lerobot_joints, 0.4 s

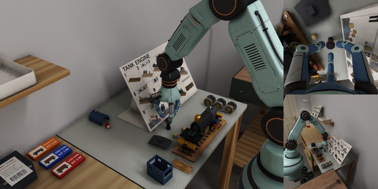R joints 30 20 117 8 36 32, 349 -211 68, 0 0 -100, 38 -93 0, 34, tips 0 -25 146, 22 12 147, -22 13 147. Torso joints 243. Base. Camera 191 708 744, 24 -82 -52, -96 -26 -3
{"j1.pos": 29.8, "j2.pos": 19.6, "j3.pos": 117.2, "j4.pos": 7.9, "j5.pos": 35.5, "j6.pos": 31.9, "grip.pos": 24, "thumb_x.pos": 0.0, "thumb_y.pos": -25.5, "thumb_z.pos": 146.4, "index_x.pos": 21.9, "index_y.pos": 12.2, "index_z.pos": 146.8, "middle_x.pos": -21.6, "middle_y.pos": 12.5, "middle_z.pos": 146.7, "t1.pos": 243.1, "forward.pos": 0.0, "left.pos": 0.0, "turn_left.pos": 0.0}

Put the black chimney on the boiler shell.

{"j1.pos": 29.7, "j2.pos": 21.9, "j3.pos": 117.5, "j4.pos": 8.8, "j5.pos": 33.2, "j6.pos": 30.7, "grip.pos": 26, "thumb_x.pos": 0.0, "thumb_y.pos": -26.5, "thumb_z.pos": 146.4, "index_x.pos": 23.2, "index_y.pos": 12.8, "index_z.pos": 146.8, "middle_x.pos": -22.9, "middle_y.pos": 13.1, "middle_z.pos": 146.7, "t1.pos": 243.0, "forward.pos": 0.1, "left.pos": -0.1, "turn_left.pos": 0.0}
